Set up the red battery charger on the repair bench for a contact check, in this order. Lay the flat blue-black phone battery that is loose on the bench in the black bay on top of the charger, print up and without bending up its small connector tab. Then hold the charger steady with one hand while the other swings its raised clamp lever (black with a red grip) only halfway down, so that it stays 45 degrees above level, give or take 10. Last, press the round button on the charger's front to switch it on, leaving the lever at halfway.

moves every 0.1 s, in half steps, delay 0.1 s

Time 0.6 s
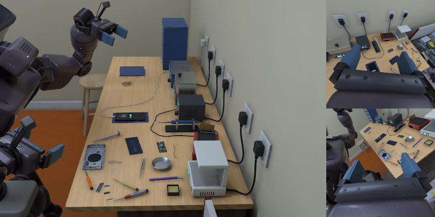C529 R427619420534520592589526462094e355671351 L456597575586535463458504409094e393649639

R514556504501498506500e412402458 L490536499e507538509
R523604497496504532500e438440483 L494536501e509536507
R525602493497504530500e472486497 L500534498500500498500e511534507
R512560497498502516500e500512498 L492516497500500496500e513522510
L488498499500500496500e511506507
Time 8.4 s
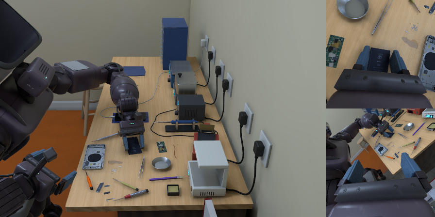C529 R431638420531526591584538461094e343660346 L472684506518570431403499475052e437651621

L502478500500500500490
L512462499500502500500
L528450499500506500500
L554442500500510500500
L574440500500512500500
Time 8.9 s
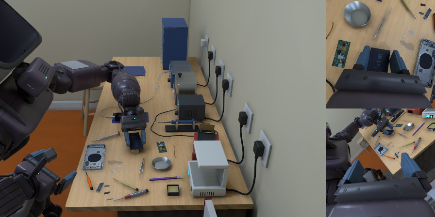C529 R431638420531526591584538461094e343660346 L476676506516570430403500478052e440647619

L591444498500516500500e536482466
L601450499500518500500
L607458500500518500500
L608470502500518500500
L612478503500518500500
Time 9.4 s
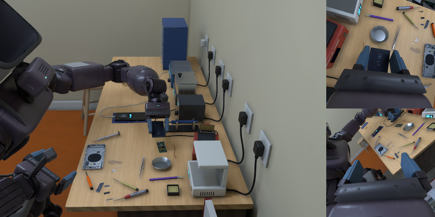C529 R431638420531526591584538461094e343660346 L501662506504570429400499493052e451645607

L613484501500518500500
L607492500500518500500
L599496501500516498500
L574500502500512498500
L548500501500506498500
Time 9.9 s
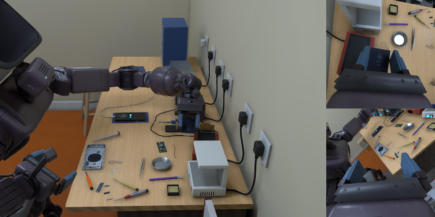C529 R431638420531526591584538461094e343660346 L529659506492569428401499510052e462644586

L524502501502502498500
hold
hold
hold
hold
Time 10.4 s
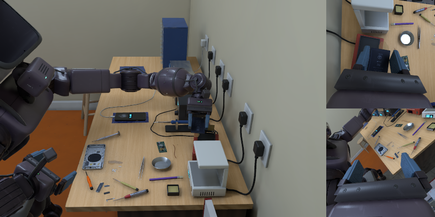C529 R431638420531526591584538461094e343660346 L533659506491570429401500512052e464643582

hold
L505502493
L512506483500502500500
L522512468
L529518459500502500500
L529524459498502500500
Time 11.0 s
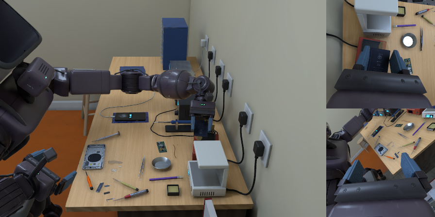C529 R431638420531526591584538461094e343660346 L538661500490570429401500513052e466643574

L522530466
L514534481496500500500
L507536493496500500500
L502532500
L500522502
